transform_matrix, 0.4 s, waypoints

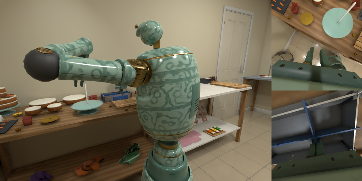R 611 -264 882, 0 0 -100, -50 -87 0, 2. L 411 305 1107, 40 0 -92, -24 -97 -10, 22. Base. Camera -253 689 1222, 57 -79 -22, -82 -58 -3
right matrix: 0.868 -0.497 -0.001 0.611 -0.497 -0.868 0.000 -0.264 0.000 0.001 -1.000 0.882; gripper: 0.002
left matrix: 0.887 -0.236 0.398 0.411 -0.257 -0.966 0.000 0.305 0.384 -0.102 -0.918 1.107; gripper: 0.022
base: 0.000 0.000 0.000

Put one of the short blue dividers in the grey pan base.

right matrix: 0.868 -0.496 -0.012 0.610 -0.496 -0.868 0.005 -0.265 -0.013 0.001 -1.000 0.881; gripper: 0.022
left matrix: 0.887 -0.235 0.397 0.411 -0.257 -0.966 0.001 0.305 0.384 -0.103 -0.918 1.107
